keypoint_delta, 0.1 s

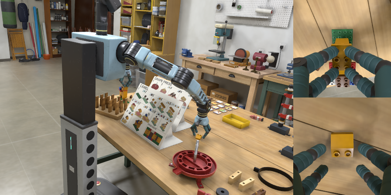R 393 696 1382, 7 99 12, -85 0 52, 45, tips 19 -30 131, 19 30 131, -19 30 131, -19 -30 131. L -131 569 1917, 1 100 1, -95 1 -32, 8, tips 19 11 130, 19 -13 130, -19 -12 129, -19 12 130. Base. Camera 1501, 2 33 94, 100 -7 0

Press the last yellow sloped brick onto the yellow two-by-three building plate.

R500501501504499497497499502t500500500i500501500m500500500r500500500 L500512500508500501492500496t500490496i500516493m500515493r500485493
